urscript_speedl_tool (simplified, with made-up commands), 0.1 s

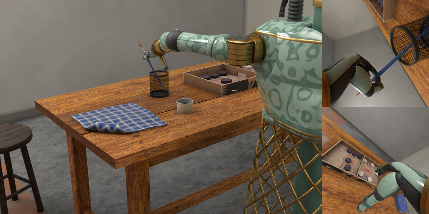R 490 256 1684, 0 100 -1, -28 1 96, 81, tips 13 -10 103, 18 89 104, 3 90 105. L -73 418 1737, -76 47 45, -45 12 -89, 0, tips 15 -28 90, 16 -45 92, 5 -37 55. Camera 580, -1 35 94, 100 2 0

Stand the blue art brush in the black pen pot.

right: speedl(in_tool([0.000, 0.000, 0.000, 0.00, 0.00, 0.00]), a=5)
right: rq_move(0)
right: set_thumb([0.000, 0.000, 0.000])
right: set_index([0.000, 0.000, 0.000])
right: set_middle([0.000, 0.000, 0.000])
left: speedl(in_tool([0.068, -0.002, 0.014, 0.00, 0.00, 0.00]), a=5)
left: rq_move(255)
left: set_thumb([0.000, 0.000, 0.000])
left: set_index([0.000, 0.000, 0.000])
left: set_middle([0.000, 0.000, 0.000])
